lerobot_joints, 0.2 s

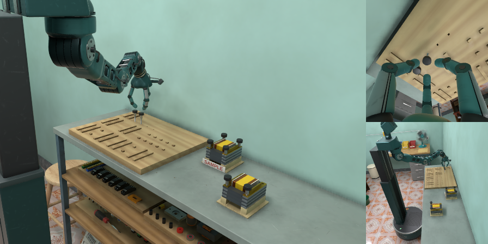R joints -41 55 49 -13 -66 -160, 569 397 122, 0 0 -100, -92 -38 0, 38, tips 0 -27 152, 24 14 152, -23 13 153. Torso joints 705. Base. Camera -315 -943 665, 61 71 -36, 77 -64 5
{"j1.pos": -41.1, "j2.pos": 55.1, "j3.pos": 49.0, "j4.pos": -13.1, "j5.pos": -66.0, "j6.pos": -160.1, "grip.pos": 26, "thumb_x.pos": 0.0, "thumb_y.pos": -27.1, "thumb_z.pos": 152.1, "index_x.pos": 24.2, "index_y.pos": 14.0, "index_z.pos": 152.2, "middle_x.pos": -23.0, "middle_y.pos": 13.3, "middle_z.pos": 152.6, "t1.pos": 704.6, "forward.pos": 0.0, "left.pos": 0.0, "turn_left.pos": 0.0}

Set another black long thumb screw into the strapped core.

{"j1.pos": -41.1, "j2.pos": 54.9, "j3.pos": 49.3, "j4.pos": -13.1, "j5.pos": -66.1, "j6.pos": -160.1, "grip.pos": 26, "thumb_x.pos": 0.0, "thumb_y.pos": -26.6, "thumb_z.pos": 152.2, "index_x.pos": 24.4, "index_y.pos": 14.6, "index_z.pos": 152.4, "middle_x.pos": -23.5, "middle_y.pos": 13.1, "middle_z.pos": 152.7, "t1.pos": 704.6, "forward.pos": 0.0, "left.pos": 0.0, "turn_left.pos": 0.0}
